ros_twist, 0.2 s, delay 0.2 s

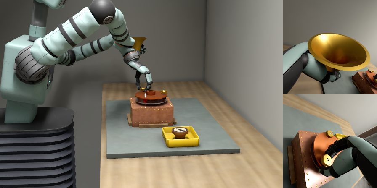R 492 -75 982, 0 -1 -100, 64 -77 0, 31, tips 12 17 104, 20 61 105, 5 60 105. L 498 304 1078, 0 -95 -31, -100 0 0, 27, tips 12 -19 104, 20 -58 105, 5 -60 105. Base. Camera 349 -1661 1363, 8 97 -25, 100 -9 -1

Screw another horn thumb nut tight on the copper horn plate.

right_twist: {linear: {x: -0.001, y: -0.002, z: -0.002}, angular: {x: 0.01, y: -0.01, z: 2.04}}
right_gripper: {position: 0.031}
right_thumb: {thumb_x: 0.000, thumb_y: 0.000, thumb_z: 0.000}
right_index: {index_x: 0.000, index_y: 0.000, index_z: 0.000}
right_middle: {middle_x: 0.000, middle_y: 0.000, middle_z: 0.000}
left_twist: {linear: {x: 0.002, y: -0.001, z: 0.000}, angular: {x: 0.00, y: 0.00, z: 0.00}}
left_gripper: {position: 0.013}
left_thumb: {thumb_x: 0.000, thumb_y: 0.000, thumb_z: 0.000}
left_index: {index_x: 0.000, index_y: 0.000, index_z: 0.000}
left_middle: {middle_x: 0.000, middle_y: 0.000, middle_z: 0.000}
cmd_vel: {linear: {x: 0.000, y: 0.000}, angular: {z: 0.00}}
